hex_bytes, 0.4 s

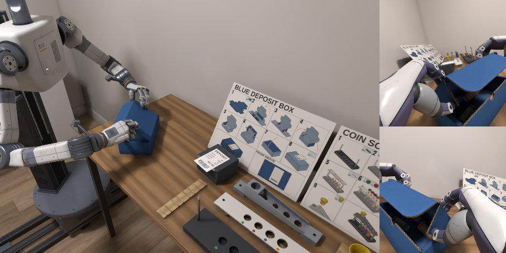R -249 662 886, 29 68 67, 75 -59 28, 45, tips 15 17 124, 24 77 126, 6 76 125, -10 40 66, -21 39 59. L -235 662 1079, 19 69 -70, -70 60 39, 44, tips 16 -17 125, 24 -77 125, 7 -76 125, -10 -40 66, -21 -39 60. Base. Camera 1553, 0 58 81, 100 0 0

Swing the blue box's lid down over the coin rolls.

8007F580A8008008008BB7FA7FE80C7F57F77F48008008008008008008008008007FF8078038008008008B57F18087F3800800800800800800800800800800800800800800800
